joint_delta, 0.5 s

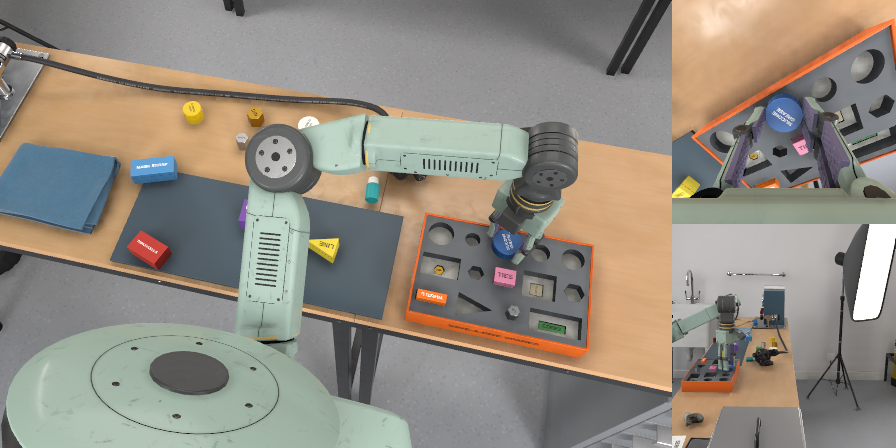R joints -15 115 79 98 64 96 -57, 594 -307 66, 0 0 -100, -51 -86 0, 46. Torso joints 580. Camera 88 -147 1000, 45 12 -89, 22 -98 -2

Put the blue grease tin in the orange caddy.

R498494505508506492502514
